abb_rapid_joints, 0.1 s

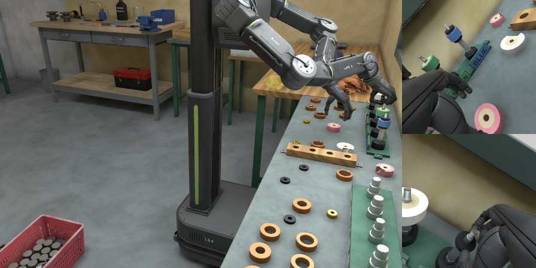R joints 49 8 -60 72 21 -63 61, 612 42 103, 0 23 -97, 100 0 0, 15, tips 13 20 91, 15 57 92, 5 37 56, -8 35 50, -18 34 45. L joints 66 19 -104 102 24 -65 83, 457 -40 65, 0 0 -100, -94 35 0, 63, tips 13 -1 104, 20 -77 105, 5 -77 105, -8 -33 55, -18 -33 50. Torso joints 779. Base. Camera 442 -1351 563, -35 83 -43, 92 39 0
T_ROB_R: MoveAbsJ [49.1,7.6,-60.1,72.0,20.9,-62.8,60.5], vmax, fine, tool0;
T_ROB_R: g_MoveTo 14.6;
T_ROB_R: Set_thumb [13.3,19.8,90.7];
T_ROB_R: Set_index [14.6,56.7,91.6];
T_ROB_R: Set_middle [5.3,37.3,56.2];
T_ROB_R: Set_ring [-8.0,35.3,50.4];
T_ROB_R: Set_little [-18.3,34.4,45.2];
T_ROB_L: MoveAbsJ [66.3,19.0,-104.2,102.3,24.1,-65.4,83.2], vmax, fine, tool0;
T_ROB_L: g_MoveTo 63.0;
T_ROB_L: Set_thumb [12.6,-1.4,104.5];
T_ROB_L: Set_index [19.7,-77.0,105.4];
T_ROB_L: Set_middle [5.4,-77.1,105.1];
T_ROB_L: Set_ring [-8.0,-33.4,55.4];
T_ROB_L: Set_little [-17.9,-32.6,49.9];
Set_torso [779.0];
Set_base [0.0,0.0,0.0];

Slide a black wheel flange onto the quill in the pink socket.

T_ROB_R: MoveAbsJ [47.9,7.0,-60.5,69.8,19.7,-60.3,60.7], vmax, fine, tool0;
T_ROB_R: g_MoveTo 11.1;
T_ROB_R: Set_thumb [12.8,21.7,89.7];
T_ROB_R: Set_index [14.7,52.4,90.4];
T_ROB_R: Set_middle [5.3,37.1,56.1];
T_ROB_R: Set_ring [-8.1,35.2,50.1];
T_ROB_R: Set_little [-18.2,34.4,44.8];
T_ROB_L: g_MoveTo 63.3;
T_ROB_L: Set_thumb [12.6,-1.2,104.5];
T_ROB_L: Set_index [19.5,-77.4,105.4];
T_ROB_L: Set_middle [5.3,-76.8,105.1];
T_ROB_L: Set_ring [-8.0,-33.4,54.9];
T_ROB_L: Set_little [-18.2,-32.9,49.4];
Set_base [-0.2,-0.2,0.0];
